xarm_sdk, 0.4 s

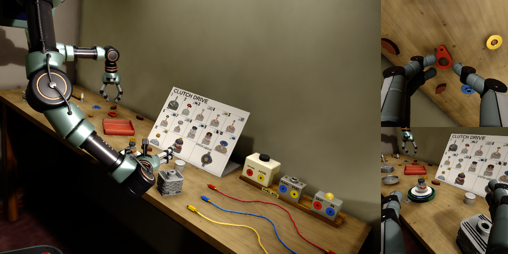R 405 -322 138, 49 87 -7, 87 -48 14, 126, tips 0 -75 146, 12 74 147, -12 74 147. L 477 378 101, 12 4 -99, -95 28 -11, 24, tips 0 22 145, 12 -20 146, -12 -20 146. Base. Camera -19 -1231 599, 50 80 -33, 87 -47 17
right.set_servo_cartesian([404.7, -322.3, 138.1, 115.8, -80.8, 125.0])
right.set_gripper_position(850)
right.move_thumb(0.0, -74.9, 145.6)
right.move_index(11.5, 73.6, 146.7)
right.move_middle(-11.5, 73.6, 146.7)
left.set_servo_cartesian([477.1, 377.5, 100.7, -173.8, 4.1, -105.9])
left.set_gripper_position(164)
left.move_thumb(0.0, 21.7, 145.1)
left.move_index(11.5, -19.8, 146.4)
left.move_middle(-11.5, -19.8, 146.4)
base.move(0.0, 0.0, 0.0)

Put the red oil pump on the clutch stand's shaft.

right.set_servo_cartesian([406.3, -322.1, 137.4, 116.1, -80.8, 124.7])
left.set_servo_cartesian([486.5, 392.2, 96.2, -175.5, 2.8, -103.0])
left.set_gripper_position(188)
left.move_thumb(0.0, 25.8, 144.8)
left.move_index(11.5, -24.3, 146.1)
left.move_middle(-11.5, -25.1, 146.0)
base.move(-0.1, 0.1, 0.0)
